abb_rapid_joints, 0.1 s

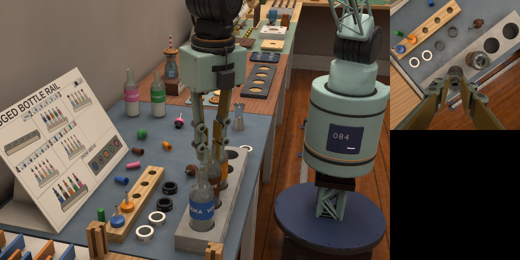R joints 23 42 74 -1 63 -68, 868 -364 190, 0 -1 -100, -70 71 -1, 26. Torso joints 21. Base. Camera 1703 -175 665, -87 -23 -44, -26 97 0
MoveAbsJ [23.3,42.5,74.1,-0.5,63.2,-67.8], vmax, fine, tool0;
g_MoveTo 26.1;
Set_torso [21.1];
Set_base [0.0,0.0,0.0];

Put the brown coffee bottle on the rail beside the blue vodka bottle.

MoveAbsJ [23.3,42.6,74.5,-0.5,62.7,-67.7], vmax, fine, tool0;
g_MoveTo 14.5;
Set_base [-0.1,0.0,0.0];
